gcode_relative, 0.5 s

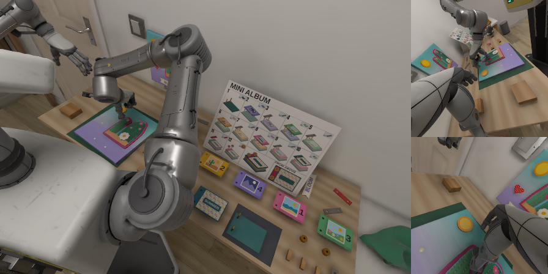R 545 127 899, 1 0 -100, 100 6 1, 30, tips 15 19 122, 16 82 124, 7 47 80, -11 44 71. L 616 396 1005, 0 0 -100, 6 100 0, 104, tips 7 23 126, 25 -125 126, 6 -126 127, -11 -126 123. Base. Camera -44 -307 1562, 64 7 -76, 23 -97 10

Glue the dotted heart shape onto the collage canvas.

T1 G91 G1 X-58.8 Y-87.7 Z-1.2 A-0.2 B0.4 C19.3 S30.1
